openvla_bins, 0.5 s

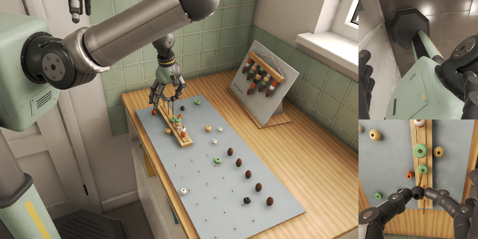R -26 -85 1027, 11 74 67, -91 34 -24, 15, tips 0 -18 145, 23 78 145, 0 16 146, -23 79 145. L -284 -299 764, -11 88 46, 23 47 -85, 126, tips 0 76 145, 23 -74 147, 0 -74 147, -23 -74 147. Camera 728, 1 -78 -63

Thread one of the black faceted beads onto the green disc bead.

127 173 164 128 128 128 2 128 128 128 128 128 128 128 128 128 128 128 128 128 128 128 128 128 128 255 128 128 128 128 128 128 128 128 128 128 128 128
